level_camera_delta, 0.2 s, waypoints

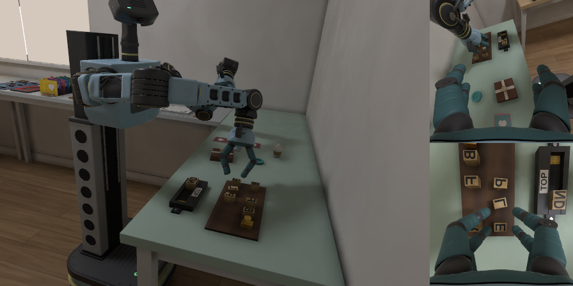R 92 363 747, -10 92 -37, -97 0 25, 34, tips 19 -25 131, 19 25 131, -19 26 132, -19 -26 132. L 39 220 1039, -14 56 -82, -91 26 33, 112, tips 19 66 131, 19 -66 131, -19 -66 131, -19 66 131. Camera 428, 3 35 94, 100 -8 0

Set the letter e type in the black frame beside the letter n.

R502502500500500499501t500501500i500500500m500500500r500500500 L500500500
